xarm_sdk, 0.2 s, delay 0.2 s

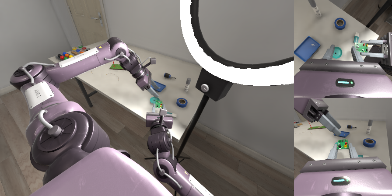R 409 321 876, 71 69 -18, 70 -72 0, 34. L 455 391 908, 44 -44 -78, -71 -70 0, 55. Camera 108 66 1309, 48 54 -69, 75 -66 0
right.set_servo_cartesian([409.0, 320.9, 876.4, 179.8, -79.8, 44.4])
right.set_gripper_position(263)
left.set_servo_cartesian([455.2, 390.6, 907.7, -180.0, -38.3, -45.3])
left.set_gripper_position(423)

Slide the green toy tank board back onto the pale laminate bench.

right.set_servo_cartesian([408.7, 320.6, 876.9, 179.8, -79.8, 44.4])
right.set_gripper_position(3)
left.set_servo_cartesian([418.0, 334.4, 921.2, -180.1, -39.7, -45.2])
left.set_gripper_position(483)
